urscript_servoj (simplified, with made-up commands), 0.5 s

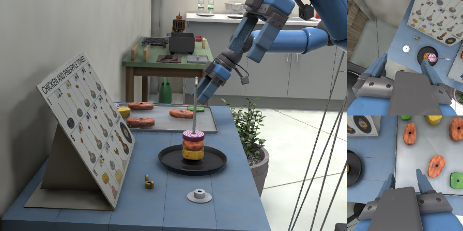R joints -6 -12 103 -2 -55 4, 486 -177 106, 58 3 -81, 6 -100 0, 59. L joints 17 8 128 6 -109 -8, 503 325 339, 46 4 -88, 10 -100 0, 94. Torso joints 820. Base. Camera 778 1197 474, -14 -94 -30, -99 14 3
right: servoj([-0.1109, -0.2108, 1.7918, -0.0368, -0.9608, 0.0653])
right: rq_move(94)
left: servoj([0.3016, 0.1480, 2.2376, 0.1009, -1.9071, -0.1448])
left: rq_move(0)
set_torso([0.820])
set_base([0.000, 0.000, 0.0000])

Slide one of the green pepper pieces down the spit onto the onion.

right: servoj([0.2468, -0.2397, 1.7754, 0.0908, -0.9263, -0.1657])
